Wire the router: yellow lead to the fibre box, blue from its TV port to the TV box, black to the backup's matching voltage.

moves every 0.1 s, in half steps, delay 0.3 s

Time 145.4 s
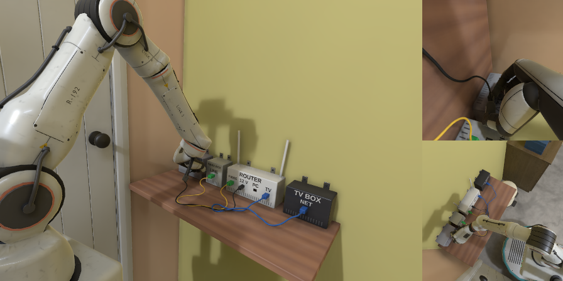C513 R492589489545563563419500558005t526547654i526584656m509564589r486561579l469560572e451471373

R464456455m499500503r500499507l501499506
R462452454m500501503r500499506l500500505
R467450459
R474452468
R479458475m500500501r500500501
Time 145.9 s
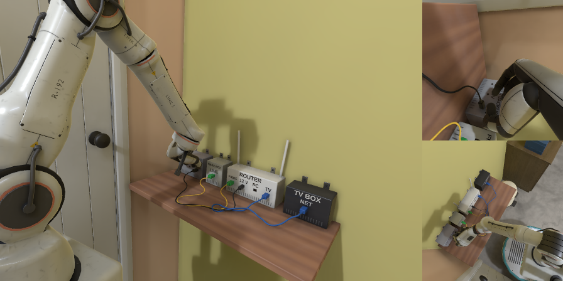C513 R485580481545563563419500558009t524545654i525589656m509561603r486558591l469555582e443464363

R484466480
R492480489
hold
hold
hold
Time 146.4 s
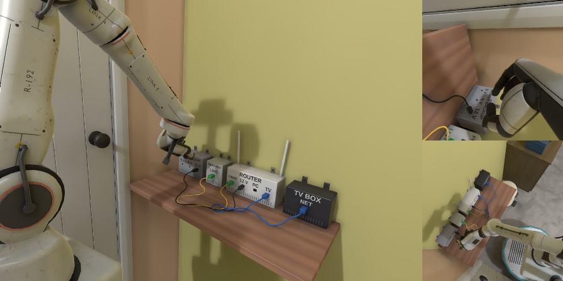C513 R478568473545563563419499558009t524545654i525589656m509562605r486557594l469555584e434459350

hold
hold
hold
hold
hold
